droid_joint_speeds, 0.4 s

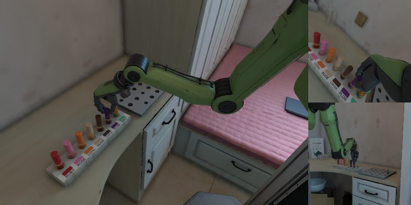R joints 14 6 94 -71 10, 568 -211 97, 1 0 -100, 99 -17 1, 11, tips 15 34 124, 24 60 125, 6 61 124, -10 43 56. Torso joints 767. Camera 370 276 601, 5 -74 -67, -99 -12 6

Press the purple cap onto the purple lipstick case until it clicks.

[0.03, 0.01, 0.13, -0.16, 0.01, 0.80, -0.002, -0.034, 0.007, 0.002, 0.023, 0.004, 0.000, 0.022, 0.004, 0.000, 0.000, 0.000, 0.001]
